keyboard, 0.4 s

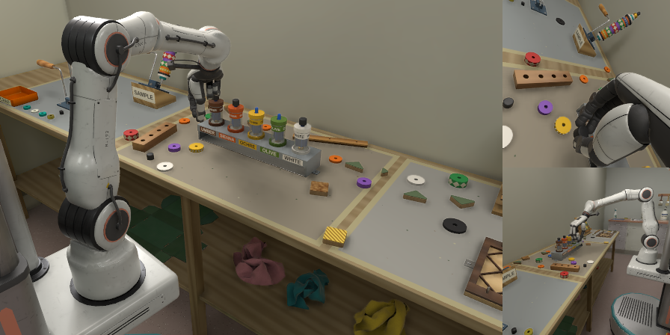R -164 553 1299, -1 100 1, -27 -1 96, 14, tips 21 48 176, 33 83 178, 9 83 178, -14 61 80, -31 60 72. Base. Camera 1518, 0 50 86, 100 -1 0

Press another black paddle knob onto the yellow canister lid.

> d89 r25 w20 e3 x14
